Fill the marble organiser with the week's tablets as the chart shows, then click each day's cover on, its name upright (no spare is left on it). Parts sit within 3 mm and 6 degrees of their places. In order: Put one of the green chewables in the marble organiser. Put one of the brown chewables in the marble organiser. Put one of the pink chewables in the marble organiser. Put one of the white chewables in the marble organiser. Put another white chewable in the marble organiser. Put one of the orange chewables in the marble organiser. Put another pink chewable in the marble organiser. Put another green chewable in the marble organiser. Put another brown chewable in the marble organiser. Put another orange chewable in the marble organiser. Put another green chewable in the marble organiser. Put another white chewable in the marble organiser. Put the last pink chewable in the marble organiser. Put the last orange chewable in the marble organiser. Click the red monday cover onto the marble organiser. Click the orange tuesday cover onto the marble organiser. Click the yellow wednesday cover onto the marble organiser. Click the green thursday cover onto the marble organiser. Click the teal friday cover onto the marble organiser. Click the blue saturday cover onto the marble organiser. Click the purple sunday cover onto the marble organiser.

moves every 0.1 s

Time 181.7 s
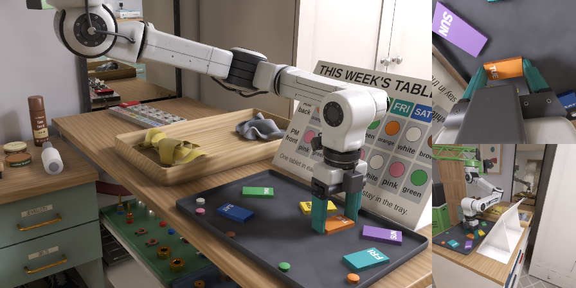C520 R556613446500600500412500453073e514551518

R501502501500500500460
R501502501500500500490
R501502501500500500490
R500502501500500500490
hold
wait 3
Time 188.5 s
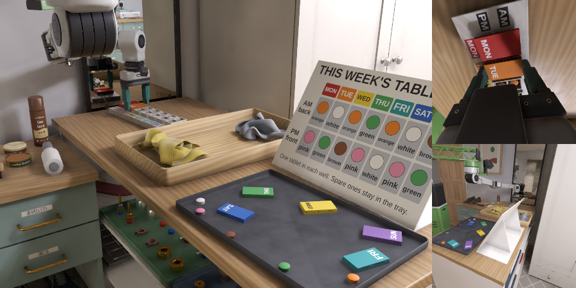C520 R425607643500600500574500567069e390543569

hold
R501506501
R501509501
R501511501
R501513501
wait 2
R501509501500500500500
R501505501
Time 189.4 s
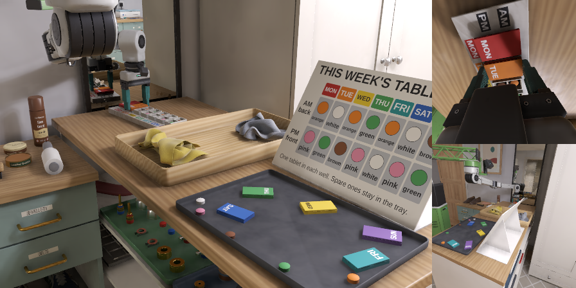C520 R425607643500600500574500567069e391543569

R501503501
R501501501
hold
hold
R502503501
R502505501500500500510
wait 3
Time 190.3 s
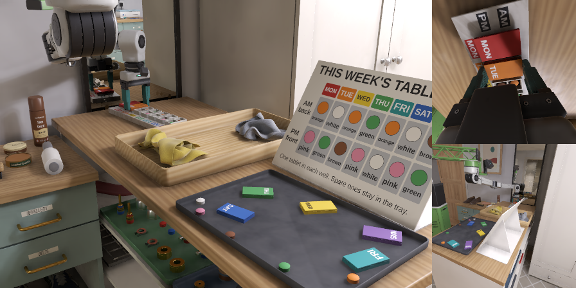C520 R425607642500600500574500567074e391544569

hold
hold
hold
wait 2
R500490501
R501477500500501500500
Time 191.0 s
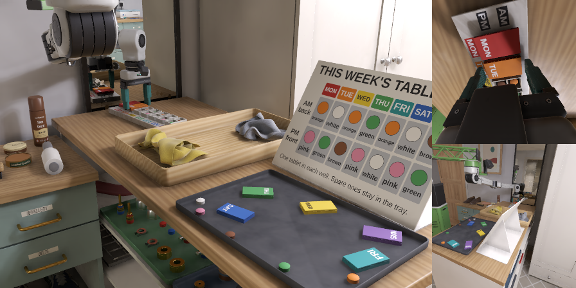C520 R425604642500600500574500567079e390543569

R506465494500504500500
R512463485500509500500
R520472472500517500500e480484492
R527487462499524500500e481490491
R533497454499528500500
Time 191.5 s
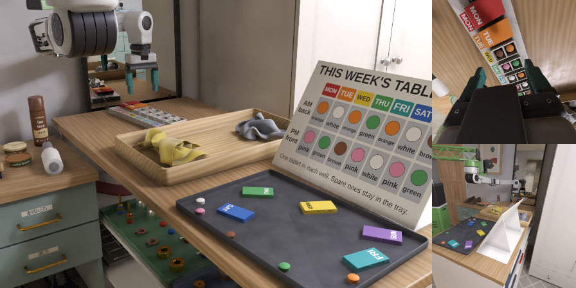C520 R435590629500600501590500544079e383537567

R536501450499530500500
R537502448499532500500
R537503448499532500500e496501497
R537503448499532500500e499496500
R538502448499532500500
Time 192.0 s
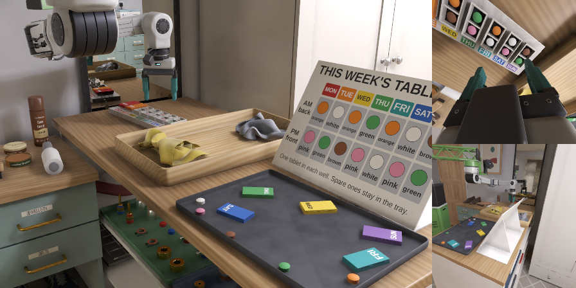C520 R454590602500600501599500488079e381538565

R538502448499531500500
R537503448499531500500
R537503448499532500500e519498511
R538502448499532500500e523497513
R538501448499531500500e530497515
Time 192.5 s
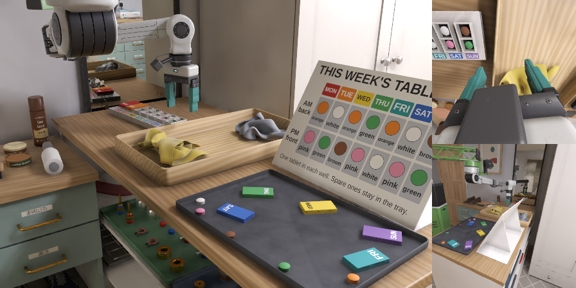C520 R471590577500600501580500440079e390540570

R537502448499531500500e536496516
R537502449499531500500
R537502449499531500500
R537502448500531500500
R537502448500531499500e558496510
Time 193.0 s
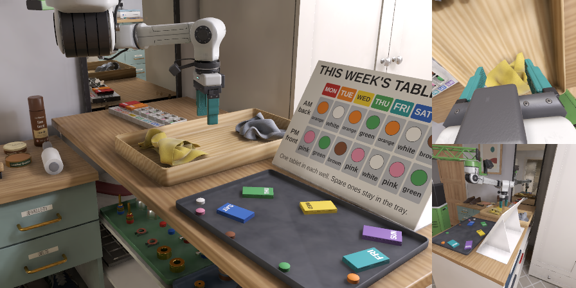C520 R491590549500600500535501406079e414540578

R537501449499531499500e562495506
R537501449499531500500e566496502
R537502448500531500500e570495497
R537502448500531500500e571495491
R536502449499531500500e570495484
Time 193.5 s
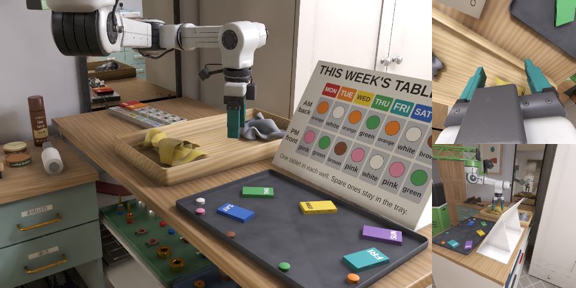C520 R510590522500600500479500402079e450539578

R537501449499531500500e568495479
R537501449500531500500e567492474
R537501448500531499500e564491469
R536502448499531499500
R537502449499531500500
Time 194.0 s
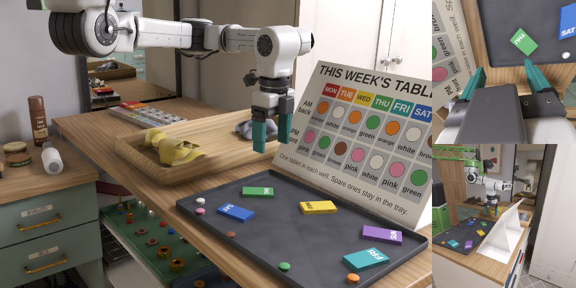C520 R531590491500600500425500434079e484537563

R537501449500531500500
R537502449500531499500e548490454
R534510452500529499500
R531519457500526499500
R524530467499520499500
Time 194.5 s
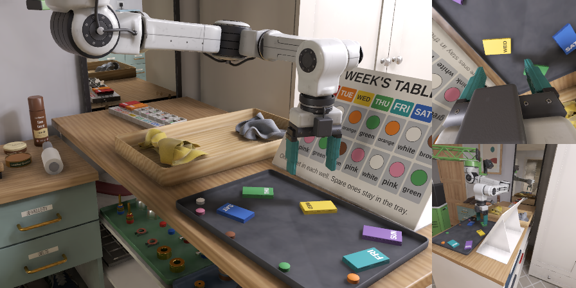C520 R549595466500600500402500480079e507537540

R517536479499514499500
R509533491e506511486
R504526498500502500500e502506494
R501515502
hold
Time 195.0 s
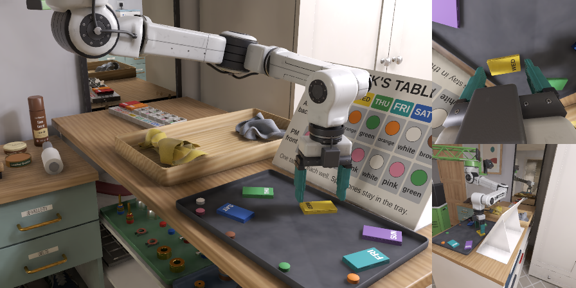C520 R552607462500600500401500489079e510543533

hold
hold
R501511500
R501520500500499500496
R501519500
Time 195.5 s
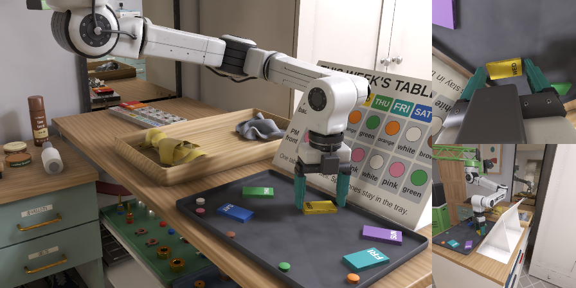C520 R552612462500600500401500488079e510545533

R501512501
hold
R500503501
R500502501
hold
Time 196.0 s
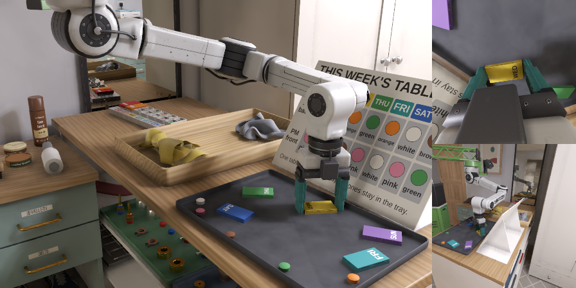C520 R552613462500600500401500488075e509547532

R501502501499500500460
R501501501499500500460
R500501501500500500490
R500502501500500500490
R501502501500500500490
